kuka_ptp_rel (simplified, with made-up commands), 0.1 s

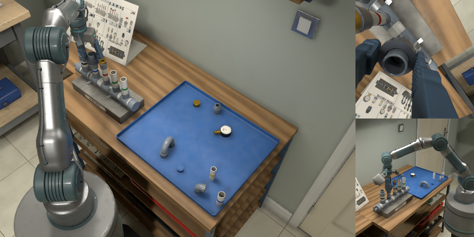R joints -43 34 78 0 67 10, 486 428 205, 0 0 -100, -55 84 0, 54. Torso joints 96. Base. Camera -138 -607 1209, 48 40 -78, 65 -76 1

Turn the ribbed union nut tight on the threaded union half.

PTP_REL {A1 0.10, A2 0.37, A3 -0.64, A4 0.01, A5 0.34, A6 5.59}
